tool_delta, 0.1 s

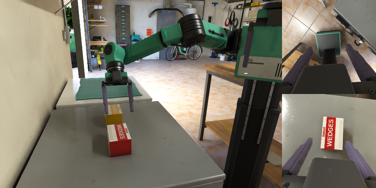R -76 270 599, 13 82 -56, -97 0 -24, 80. L 338 86 495, 0 100 0, -86 0 52, 80. Camera 1240, 0 33 94, 100 -1 0

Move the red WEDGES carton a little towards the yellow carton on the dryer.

R504478475501500500500 L500499500500500500500
